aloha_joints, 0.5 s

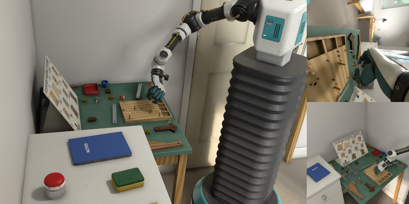R joints -27 65 96 122 -26 -132, 375 -446 89, 68 -17 -71, 24 97 0, 7, tips 18 31 106, 18 63 108, 7 43 74, -10 41 66, -22 39 59. Torso joints 452. Base. Camera 1648 499 978, -71 -51 -49, -61 79 6
[-0.466, 1.131, 1.674, 2.124, -0.451, -2.304, 0.07, 0.018, 0.031, 0.106, 0.018, 0.063, 0.108, 0.007, 0.043, 0.074, -0.010, 0.041, 0.066, -0.022, 0.039, 0.059, 0.452, 0.000, 0.000, 0.000]

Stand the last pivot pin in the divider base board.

[-0.466, 1.130, 1.674, 2.124, -0.451, -2.304, 0.72, 0.016, -0.011, 0.124, 0.016, 0.105, 0.124, 0.006, 0.044, 0.074, -0.010, 0.041, 0.066, -0.022, 0.039, 0.059, 0.452, 0.000, 0.000, 0.000]
